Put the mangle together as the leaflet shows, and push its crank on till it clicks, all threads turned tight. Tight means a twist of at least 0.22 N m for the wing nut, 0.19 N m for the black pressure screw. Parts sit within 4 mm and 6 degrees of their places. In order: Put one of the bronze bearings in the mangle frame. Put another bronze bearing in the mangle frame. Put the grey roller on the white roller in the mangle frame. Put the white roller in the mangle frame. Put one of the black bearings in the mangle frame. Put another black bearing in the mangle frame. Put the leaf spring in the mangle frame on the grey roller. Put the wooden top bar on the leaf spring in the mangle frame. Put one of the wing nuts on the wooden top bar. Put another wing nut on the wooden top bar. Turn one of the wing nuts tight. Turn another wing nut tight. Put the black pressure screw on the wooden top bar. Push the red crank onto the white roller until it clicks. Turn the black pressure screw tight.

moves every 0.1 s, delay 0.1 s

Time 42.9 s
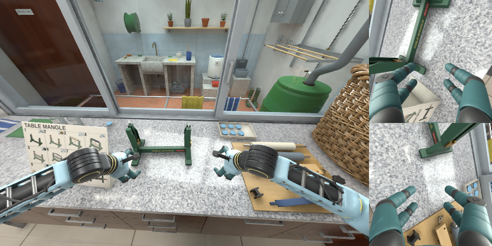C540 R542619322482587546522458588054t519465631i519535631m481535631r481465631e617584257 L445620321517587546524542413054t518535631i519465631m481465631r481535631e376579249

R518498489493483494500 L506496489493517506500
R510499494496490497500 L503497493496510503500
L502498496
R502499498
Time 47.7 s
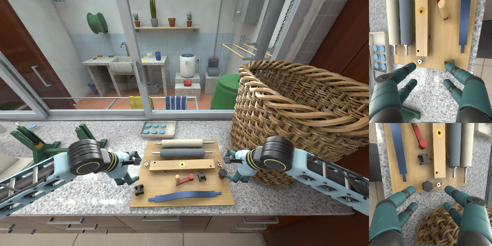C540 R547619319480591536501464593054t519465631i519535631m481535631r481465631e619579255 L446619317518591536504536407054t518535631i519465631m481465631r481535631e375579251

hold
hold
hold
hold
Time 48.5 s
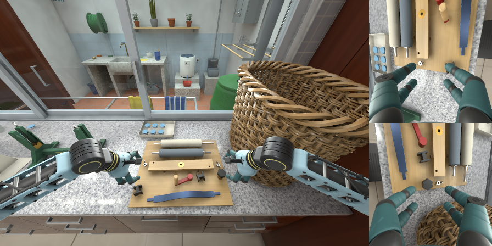C540 R548619319480591536501464593054t519465631i519535631m481535631r481465631e620578255 L449620320519592535504535406054t518535631i519465631m481465631r481535631e379583255

L533509530494501500500
L542511537493501500500
L549512543493501500500
L553513546492501499500
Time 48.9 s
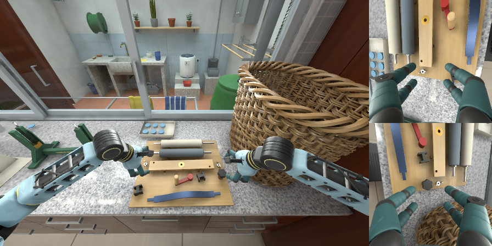C540 R548619319480591536501464593054t519465631i519535631m481535631r481465631e620578254 L459623329519594528503528404054t518535631i519465631m481465631r481535631e393593270

L554513547492501499500
L554514547492501499500
L552513546492501500500
L550513544493501500500
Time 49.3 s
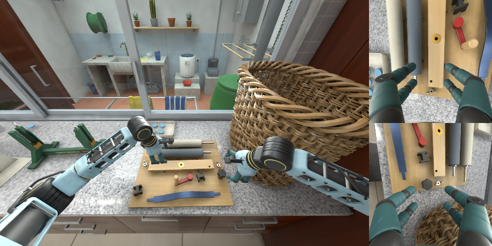C540 R548619319480591536501464593054t519465631i519535631m481535631r481465631e620578254 L476628344520596518502518402054t518535631i519465631m481465631r481535631e414595285

L543511539494501499500
L536509532496501499500
L526507523497500499500
L518504516
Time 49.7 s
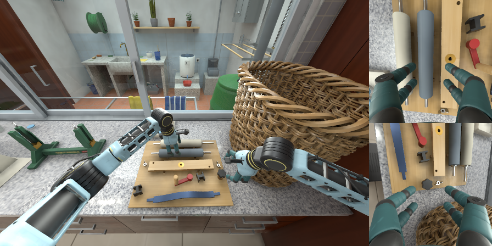C540 R548619319480591536501464593054t519465631i519535631m481535631r481465631e620578254 L491632357520597509501509400054t518535631i519465631m481465631r481535631e432590293

L509502509
hold
hold
L499500499
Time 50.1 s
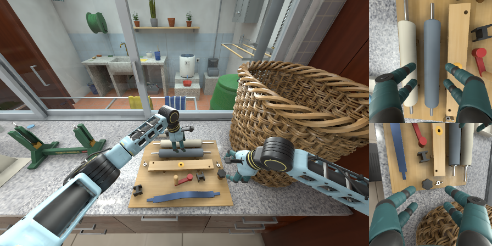C540 R548619319480591536501464593054t519465631i519535631m481535631r481465631e620578254 L494633360521597509501509400054t518535631i519465631m481465631r481535631e436588295

hold
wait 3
L498499498
hold
hold
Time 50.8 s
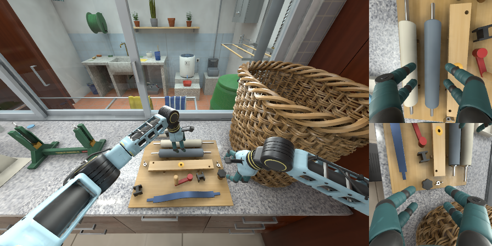C540 R548619319480591536501464593054t519465631i519535631m481535631r481465631e620578254 L494633360521597509501509400054t518535631i519465631m481465631r481535631e435588295

hold
L499506499
L499513499
L499525499
L499533499500500500500
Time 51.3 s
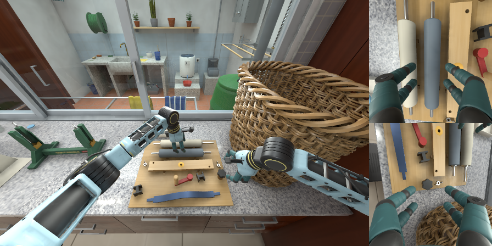C540 R548619319480591536501464593054t519465631i519535631m481535631r481465631e620578254 L494635360521597509501509400054t518535631i519465631m481465631r481535631e436589294

L499537499
L499536499t500495500i500505500m500505500r500495500
L499528499500500500500
L499519498t500495500i500505500m500505500r500495500
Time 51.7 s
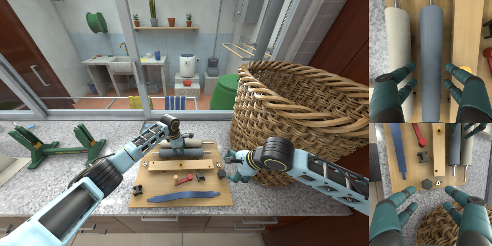C540 R548619319480591536501464593054t519465631i519535631m481535631r481465631e620578254 L494647360520598508501508400050t518533631i519467631m481466631r481534631e438592292

Lt500495500i500505500m500505500r500495500
Li500501500m500505500r500495500
Lt500488497i500518495m500518496r500482495
L499501499t500478492i500536486m500534487r500466487
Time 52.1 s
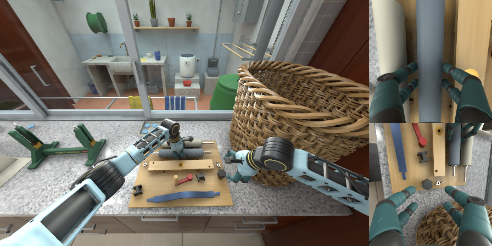C540 R548619319480591536501464593054t519465631i519535631m481535631r481465631e620578254 L494650360521597508501508400044t518529631i519469631m481469631r481530632e439593292

Lt500473489i500543480m500542481r500460481
Lt500477491i500539484m500538484r500465485
Lt500479493i500535487m500534487r500468487
Lt500480494i500533488m500533488r500469488
Lt500481494m500532488r500470488
Li500532488
L498499499i500532489m500531489r500471489
L498497499
L498493499
L498486498t500481495i500533488m500532488
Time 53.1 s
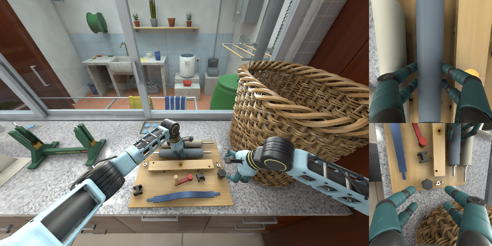C540 R548619319480591536501464593054t519465631i519535631m481535631r481465631e620578254 L494650360521597508501508400041t518527630i519470631m481470631r481528631e438593292

L495478495501500500500
L490472490502500500500e479497500
L481470482503500500500
L472467475504500500500
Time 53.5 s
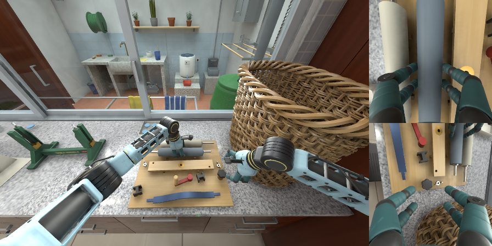C540 R548619318480591536501464593054t519465631i519535631m481535631r481465631e620578253 L492645358520597510501509400041t518528630i519470631m481470631r481528631e432593291

L463470467506500500500t500482495i500531489m500531489r500472490
L454476459507500500500m500530489
L448482453508500500500
L444484450508500500500
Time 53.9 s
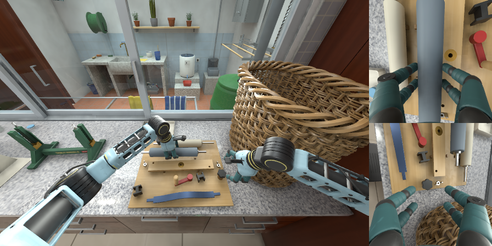C540 R548619318480591536501464593054t519465631i519535631m481535631r481465631e620578253 L480636348520596517502517401041t518528630i519471631m481470631r481528631e413597283

L443486448508501500500
L442487448508500500500
L443488449508500500500
L445488450508500500500
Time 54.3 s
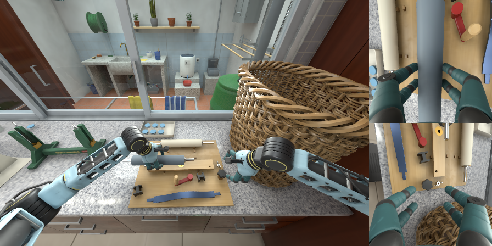C540 R548619318480591536501464593054t519465631i519535631m481535631r481465631e620578254 L462633333521594527502527404041t518528630i519471631m481471631r481528631e392595266

L451489454508500501500e447454443
L458490460506500501500
L467491469505500501500
L476493477503501501500
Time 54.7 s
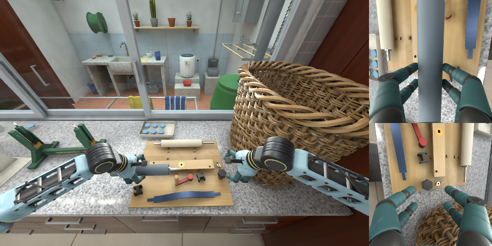C540 R548619319480591536501464593054t519465631i519535631m481535631r481465631e621578254 L447630320521591535502535406041t518528631i519471631m481471631r481528631e377579249

L485495485
hold
hold
hold
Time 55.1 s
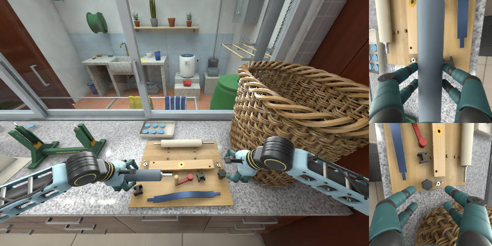C540 R548619319480591536501464593054t519465631i519535631m481535631r481465631e620578254 L442629315520591537501537407041t518528631i519471631m481471631r481528631e374572244

hold
hold
L500496498
B500503500
B500511500
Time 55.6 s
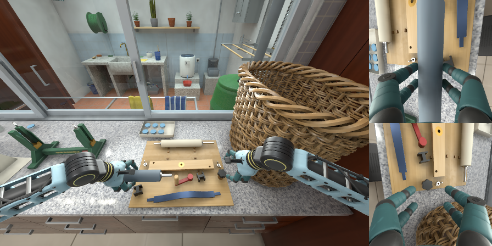C540 R548619319480591536501464593054t519465631i519535631m481535631r481465631e620578254 L441629315520591537501537407041t518528631i519471631m481471631r481528631e373572244

B499524500
L496498498501500499500 B499536500
B499546500
B498553500
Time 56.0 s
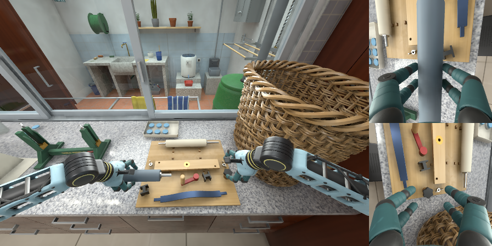C540 R547619319480591536501464593054t519465631i519535631m481535631r481465631e622579255 L441629315520591537501538407041t518528631i519471631m481471631r481528631e375571244

B498558500
B498560500
B498559500
B498555500
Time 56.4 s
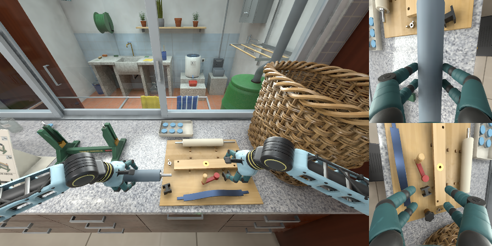C540 R548619319480591536501464593054t519465631i519535631m481535631r481465631e621578254 L442629315521591537501538407041t518528631i519471631m481471631r481528631e374571244

B499548500
B499539500
B499529500
B500517500
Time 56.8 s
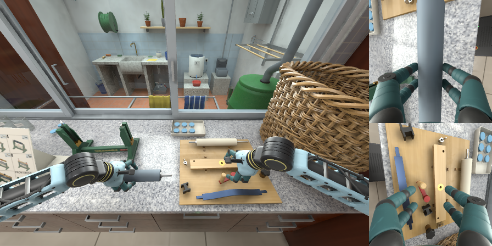C540 R549619319480591536501464593054t519465631i519535631m481535631r481465631e623578254 L442629315521590537501538407041t518528631i519471631m481471631r481528631e375572244

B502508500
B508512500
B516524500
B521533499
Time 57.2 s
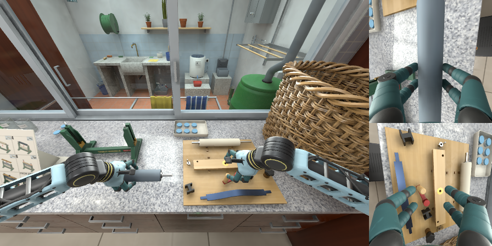C539 R547619320479591536501463593054t519465631i519535631m481535631r481465631e617579256 L440628316520591537501538408041t518528631i519471631m481471631r481528631e370572246

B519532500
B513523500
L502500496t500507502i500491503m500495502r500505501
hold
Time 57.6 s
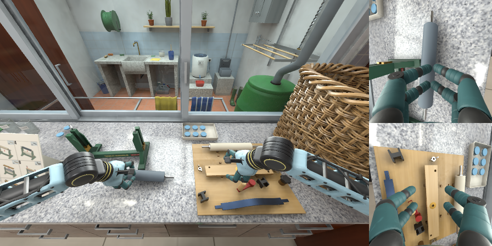C540 R549619318481592535501464593054t519465631i519535631m481535631r481465631e625578252 L443629314522590537502538407001t518513627i519496623m481493624r481507625e377571242

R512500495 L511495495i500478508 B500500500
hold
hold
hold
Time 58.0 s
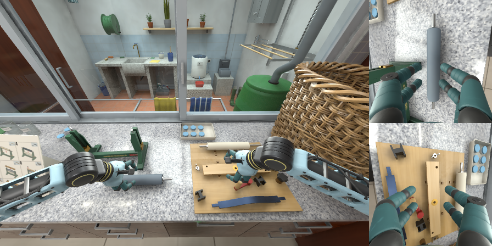C540 R547619319480591536501464593054t519465631i519535631m481535631r481465631e619579255 L441628316520591537501538407036t518527631i519474631m481474631r481526631e372571245

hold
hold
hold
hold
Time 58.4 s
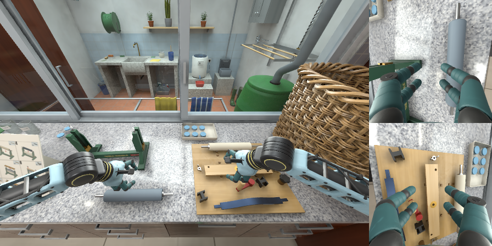C540 R548619319480591536501464593054t519465631i519535631m481535631r481465631e620578255 L441628315521590537501538407037t518527631i519474631m481474631r481526631e373571244

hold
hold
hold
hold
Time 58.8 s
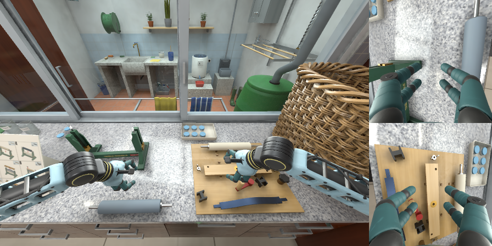C540 R548619319480591536501464593054t519465631i519535631m481535631r481465631e620578254 L441628315521591537501538407037t518527631i519474631m481474631r481526631e373571244

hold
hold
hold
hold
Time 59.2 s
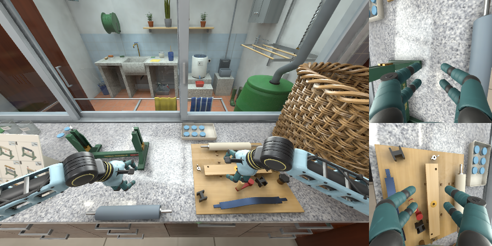C540 R548619319480591536501464593054t519465631i519535631m481535631r481465631e620578255 L441628315521590537501538407037t518527631i519474631m481474631r481526631e373571244

hold
hold
L500502489495500500500t500511500i500488500m500489500r500511500
L501506478489500500500t500519500i500480500m500480500r500520500
L501513461479500500500
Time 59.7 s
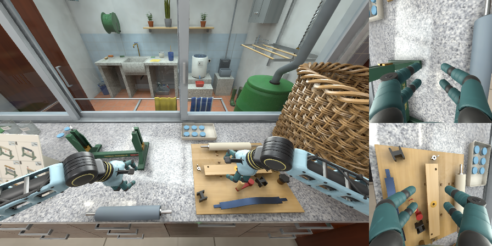C540 R548619319480591536501464593054t519465631i519535631m481535631r481465631e620578255 L441629314521591535501535407046t518532631i519470631m481470631r481530631e373571244

L501518448471500500500
L501522441467500500500
L501526443468500500500r500502500
L501531456475500500500
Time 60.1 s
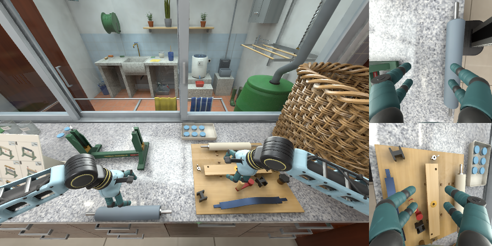C540 R548619319480591536501464593054t519465631i519535631m481535631r481465631e620578255 L442635298521598507502507400075t518545631i519455631m481455631r481546631e373572244

L501536472484500500500
L501537485
L501535493496500500500t500493500i500506500m500506500r500493500
L500527496t500487500i500512500m500512500r500487500
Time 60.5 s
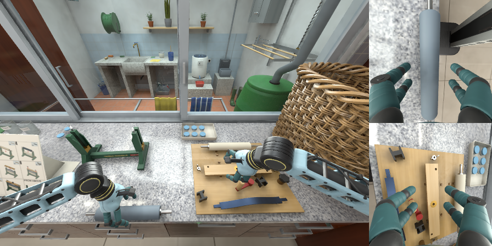C540 R548619319480591536501464593054t519465631i519535631m481535631r481465631e620578255 L442646288521597489502488401075t518546631i519454631m481454631r481546631e375578244

L500518498m500512500
L500509499t500488500i500512500m500512500r500488500
L500504499t500495500i500511500m500511500r500490500
Lt500495500i500505500m500505500r500495500
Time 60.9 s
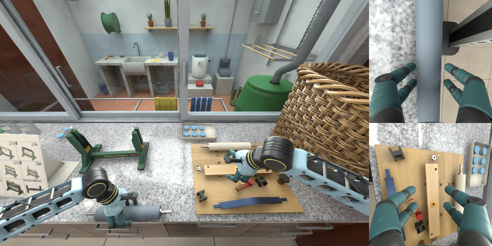C540 R548619319480591536501464593054t519465631i519535631m481535631r481465631e620578255 L442652288521597488502487401049t518531631i519467631m481466631r481533631e376581244

Lt500496500i500499500m500499500r500495500
Lt500488498i500517496m500517496r500483496
Lt500477493i500535487m500535487r500466487
Lt500472488i500546477m500546477r500459479
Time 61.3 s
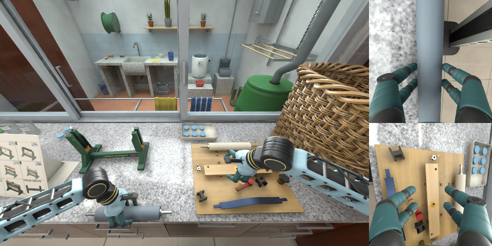C540 R548619319480591536501464593054t519465631i519535631m481535631r481465631e620578255 L442652288521597488502488401043t518527631i519469631m481469631r481528631e376580244

Lt500475490i500541481m500541481r500464483
Lt500479492i500536485m500536485r500468486
Lt501481494i500533488m500533488r500470488
Li500532488m500532488r500471489
Lt500482494i500531489m500531489r500472489
hold
Lt500482495r500473490
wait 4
L501499499
hold
hold
R502501504t500498500i500502500m500502500r500498500 L501497499
R505503511499500500500 L501494500
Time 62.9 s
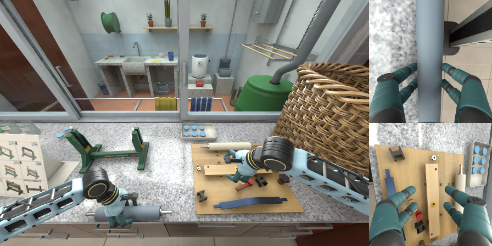C540 R548619319480591536501464593054t519465631i519535631m481535631r481465631e620579255 L442653288521597488502487401041t519527630i519470631m481470631r481527631e376581244

R510506522497500500500 L501488503501500500500
R514508533496500500500 L501480507502500500500
R518512546495499500500m500501500 L500473514505500500500
R522514556494499500500 L500467521509500500500
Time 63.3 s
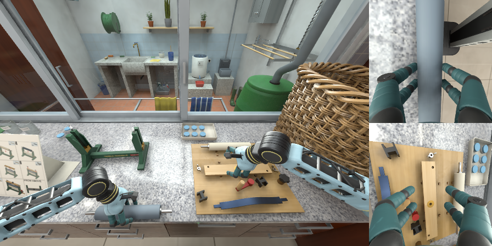C540 R551621327480592533501467594058t519463631i519536631m481536631r481464631e617582259 L442649289521597489502489401041t519527630i519470631m481470631r481527631e376579245

R525516564493499500500 L499461530515500500500
R527517568493499500500 L499460538520500500500
R526518569493499500500 L499463542525500500500
R525517567493499500500 L499468542527500501500
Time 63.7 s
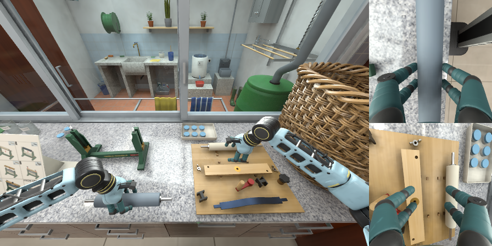C540 R559627348479595524500476597058t519463631i519536631m481537631r481464631e608587271 L442638300521598505502505400041t519527630i519470631m481470631r481527631e374575245

R522515559494499499500 L500474536526501500500
R519512549496499499500 L499479529522501500500
R515509536497500499500 L500485520516500500500
R511506524 L500490511510500500500
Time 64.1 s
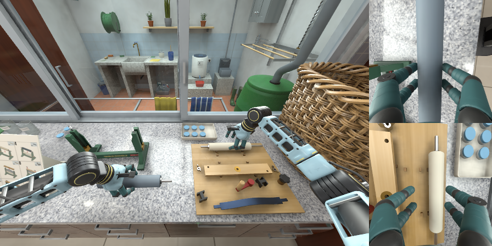C540 R566632366478596516498484599058t519463631i519536631m481537631r481464631e596586284 L442630312521593531501532405041t519528630i519470631m481470631r481528631e374572244

R507503513 L500494505506500500500
hold
R502500501501500499500
hold
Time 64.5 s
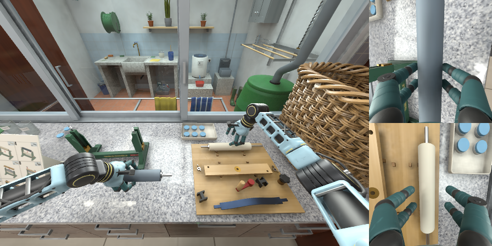C540 R568633371479597515498485599058t519463631i519536631m481537631r481464631e593584287 L442629315521590537501538408041t519528630i519470631m481471631r481528631e373572243

hold
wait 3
R501498497
hold
hold
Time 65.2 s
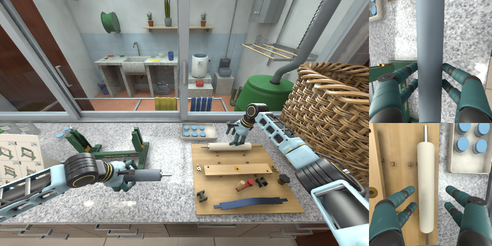C540 R568633372479597515498484599058t519463631i519536631m481537631r481464631e593584287 L442629315521590538501538408041t519528630i519470631m481471631r481528631e373572243

hold
hold
R501505498
R501512497
R501524497
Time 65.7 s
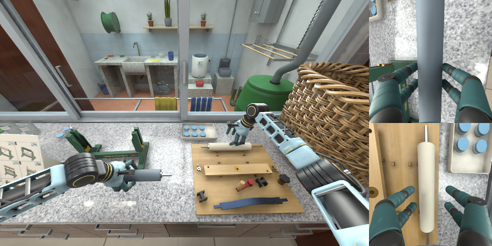C540 R568634371479597515498484599058t519463631i519536631m481537631r481464631e593585287 L442629315521590538501538408041t519528630i519470631m481471631r481528631e373572243

R502532497
R502536497
R501535498500500500500t500506500i500495500m500494500r500505500
R501527498t500511500m500490500
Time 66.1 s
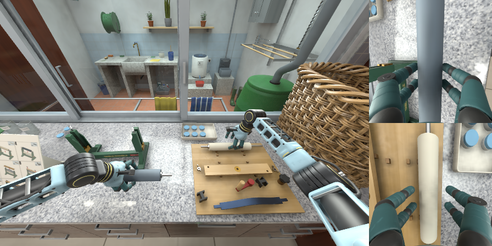C540 R568645371479597515498485599057t519463631i519536631m481536631r481464631e591588287 L442629315521590538501538408041t519528630i519470631m481471631r481528631e373572243

R501518498t500507500i500495500m500495500r500505500
R501509498t500505500i500495500m500495500r500505500
Rt500499500i500495500m500499500r500505500
Ri500499500m500499500r500505500
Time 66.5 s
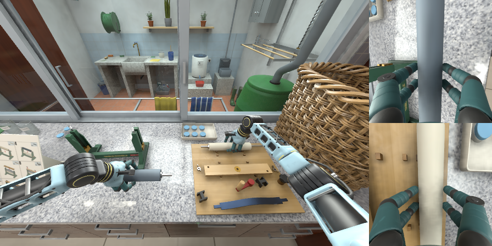C540 R569650371479597515498485599045t519471631i519531631m481531631r481469631e589590287 L442629315521590538501538408041t519528630i519470631m481471631r481528631e374572243

Rt500507498i500490498m500489498r500509498
Rt500520494i500471491m500471491r500527491
Rt500530489i500456480m500456480r500542480
Rt500529488i500456478m500456478r500542479 Lm501530489r501471489
